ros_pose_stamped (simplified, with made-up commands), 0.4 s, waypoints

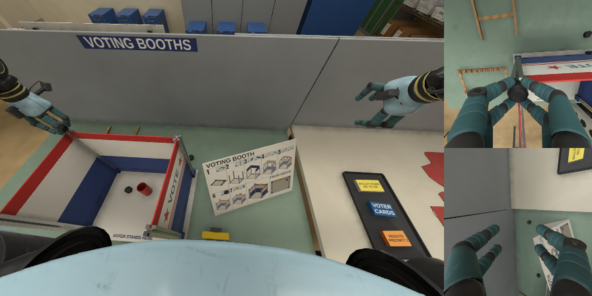R 487 -396 479, 52 -7 -85, -85 0 -52, 56, tips 19 -37 131, 19 36 131, -19 36 131, -19 -36 131. L 440 612 375, 0 0 -100, -7 -100 0, 7, tips 19 12 130, 19 -12 130, -19 -11 130, -19 10 130. Base. Camera 123 5 778, 55 4 -83, 7 -100 0
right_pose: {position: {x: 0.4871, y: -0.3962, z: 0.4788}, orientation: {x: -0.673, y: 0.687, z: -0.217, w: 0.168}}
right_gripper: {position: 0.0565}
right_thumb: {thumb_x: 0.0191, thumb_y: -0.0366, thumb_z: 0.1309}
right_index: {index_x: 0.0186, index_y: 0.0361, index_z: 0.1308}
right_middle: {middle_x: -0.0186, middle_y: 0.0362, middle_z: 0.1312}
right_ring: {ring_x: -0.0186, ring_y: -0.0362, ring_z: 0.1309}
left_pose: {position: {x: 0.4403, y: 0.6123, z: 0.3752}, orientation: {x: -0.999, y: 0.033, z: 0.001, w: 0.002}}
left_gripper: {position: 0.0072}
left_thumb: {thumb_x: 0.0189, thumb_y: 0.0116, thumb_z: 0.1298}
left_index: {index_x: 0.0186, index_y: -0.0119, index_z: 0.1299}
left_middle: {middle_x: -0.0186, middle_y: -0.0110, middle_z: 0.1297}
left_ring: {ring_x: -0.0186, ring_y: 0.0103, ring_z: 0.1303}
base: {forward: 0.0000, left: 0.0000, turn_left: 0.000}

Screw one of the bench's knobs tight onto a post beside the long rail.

right_pose: {position: {x: 0.4872, y: -0.3961, z: 0.4787}, orientation: {x: -0.673, y: 0.687, z: -0.217, w: 0.168}}
right_gripper: {position: 0.0569}
right_thumb: {thumb_x: 0.0191, thumb_y: -0.0371, thumb_z: 0.1309}
right_index: {index_x: 0.0186, index_y: 0.0365, index_z: 0.1307}
right_middle: {middle_x: -0.0186, middle_y: 0.0366, middle_z: 0.1312}
right_ring: {ring_x: -0.0186, ring_y: -0.0370, ring_z: 0.1309}
left_pose: {position: {x: 0.4408, y: 0.6120, z: 0.3794}, orientation: {x: -0.999, y: 0.033, z: 0.001, w: 0.002}}
left_gripper: {position: 0.0000}
left_thumb: {thumb_x: 0.0181, thumb_y: 0.0020, thumb_z: 0.1259}
left_index: {index_x: 0.0196, index_y: 0.0059, index_z: 0.1221}
left_middle: {middle_x: -0.0176, middle_y: 0.0039, middle_z: 0.1228}
left_ring: {ring_x: -0.0181, ring_y: -0.0062, ring_z: 0.1227}
base: {forward: 0.0001, left: 0.0001, turn_left: 0.000}
